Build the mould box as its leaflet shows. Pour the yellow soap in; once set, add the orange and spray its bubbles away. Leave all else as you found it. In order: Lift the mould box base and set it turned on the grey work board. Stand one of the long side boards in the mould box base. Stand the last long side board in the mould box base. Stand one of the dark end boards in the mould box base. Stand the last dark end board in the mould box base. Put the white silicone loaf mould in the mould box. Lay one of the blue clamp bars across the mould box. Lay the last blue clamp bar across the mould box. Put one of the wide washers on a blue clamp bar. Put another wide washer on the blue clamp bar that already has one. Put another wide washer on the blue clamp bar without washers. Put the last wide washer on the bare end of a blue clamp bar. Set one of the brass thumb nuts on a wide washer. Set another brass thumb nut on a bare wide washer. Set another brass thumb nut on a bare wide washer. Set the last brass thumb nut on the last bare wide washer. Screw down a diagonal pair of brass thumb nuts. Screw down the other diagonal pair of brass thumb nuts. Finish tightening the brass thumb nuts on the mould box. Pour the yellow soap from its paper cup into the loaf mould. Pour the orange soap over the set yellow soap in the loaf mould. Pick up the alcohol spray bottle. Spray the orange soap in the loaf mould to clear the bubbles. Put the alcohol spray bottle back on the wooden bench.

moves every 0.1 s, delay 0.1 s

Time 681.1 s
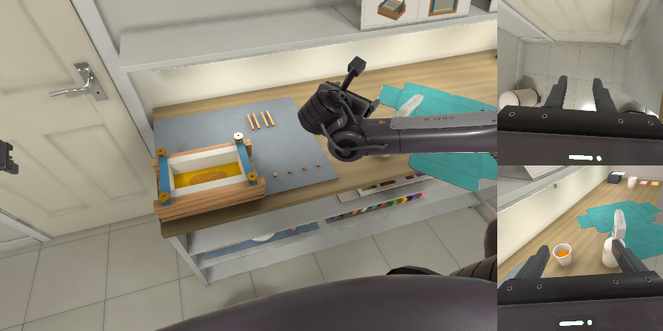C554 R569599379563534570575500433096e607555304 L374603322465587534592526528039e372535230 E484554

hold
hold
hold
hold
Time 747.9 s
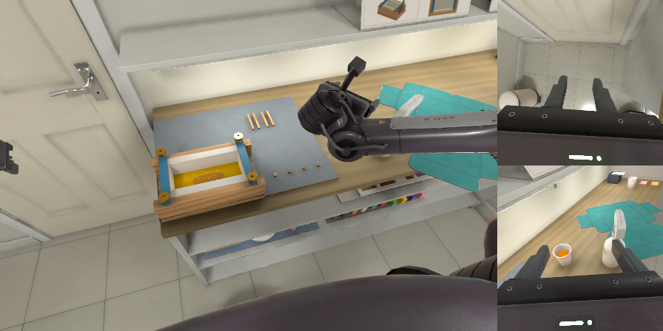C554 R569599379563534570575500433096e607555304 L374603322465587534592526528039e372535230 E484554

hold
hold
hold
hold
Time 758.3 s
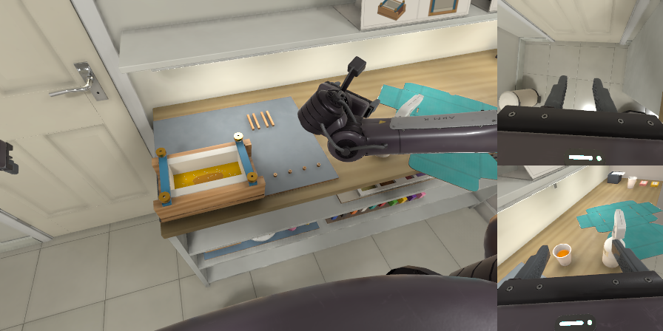C554 R569599379563534570575500433096e607555304 L374603322465587534592526528039e372535230 E484554

hold
hold
hold
hold
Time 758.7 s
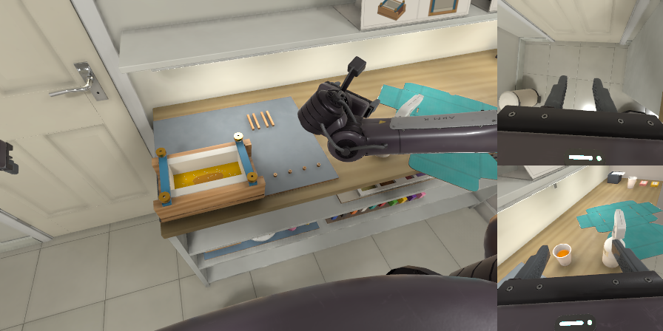C554 R569599379563534570575500433096e607555304 L374603322465587534592526528039e372535230 E484554

hold
hold
hold
hold
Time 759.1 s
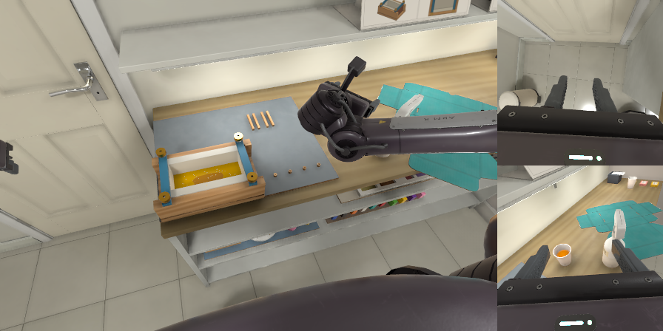C554 R569599379563534570575500433096e607555304 L374603322465587534592526528039e372535230 E484554

hold
hold
hold
hold
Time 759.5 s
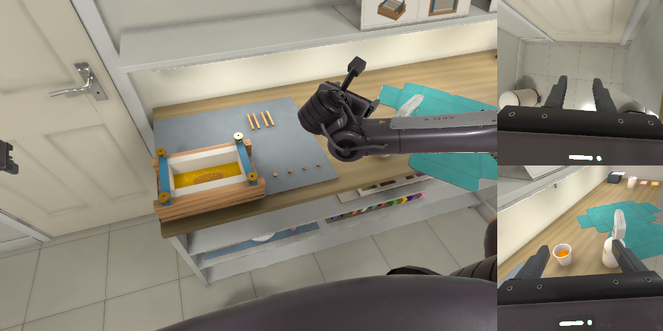C554 R569599379563534570575500433096e607555304 L374603322465587534592526528039e372535230 E484554

hold
hold
hold
hold
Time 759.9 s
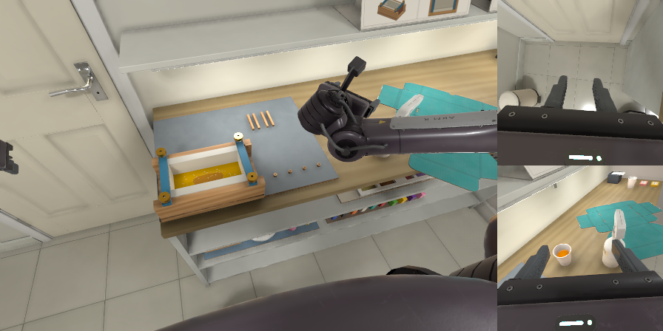C554 R569599379563534570575500433096e607555304 L374603322465587534592526528039e372535230 E484554

hold
hold
hold
hold
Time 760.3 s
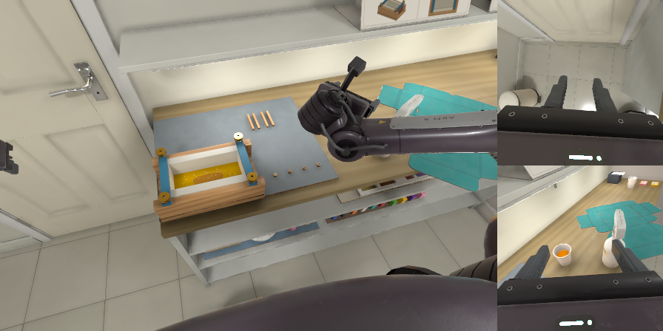C554 R569599379563534570575500433096e607555304 L374603322465587534592526528039e372535230 E484554

hold
hold
hold
hold
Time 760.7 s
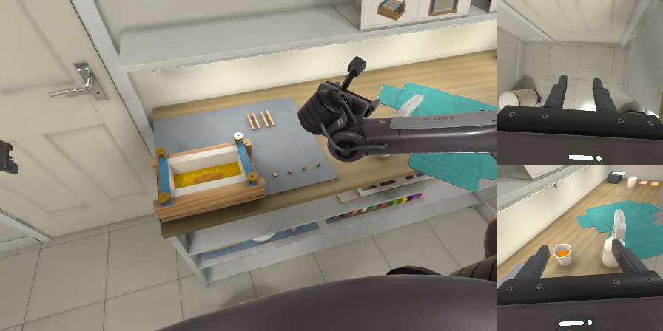C554 R569599379563534570575500433096e607555304 L374603322465587534592526528039e372535230 E484554

hold
hold
hold
hold
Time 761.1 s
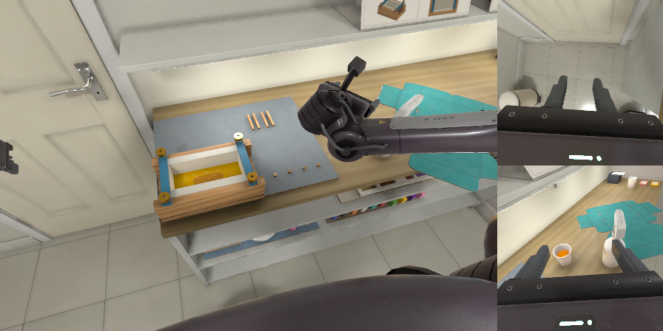C554 R569599379563534570575500433096e607555304 L374603322465587534592526528039e372535230 E484554

hold
hold
hold
hold
